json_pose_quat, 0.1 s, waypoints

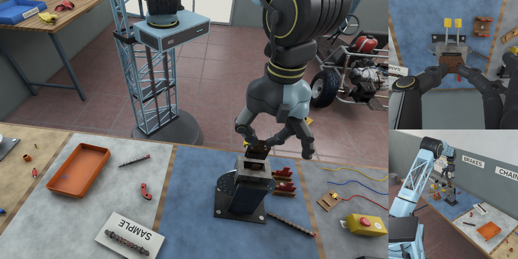R 811 -326 315, 7 5 -100, 80 59 8, 14, tips 0 -21 175, 30 95 176, 0 16 178, -30 95 176. Camera 891 -667 676, -45 51 -74, 72 69 3
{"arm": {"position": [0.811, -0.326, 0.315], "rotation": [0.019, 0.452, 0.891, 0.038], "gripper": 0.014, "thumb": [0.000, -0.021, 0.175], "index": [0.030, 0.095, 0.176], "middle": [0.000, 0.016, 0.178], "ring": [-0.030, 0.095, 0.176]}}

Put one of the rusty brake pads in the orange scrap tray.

{"arm": {"position": [0.759, -0.365, 0.325], "rotation": [0.018, 0.452, 0.891, 0.038], "gripper": 0.000, "thumb": [0.000, -0.007, 0.170], "middle": [0.000, -0.007, 0.167]}}
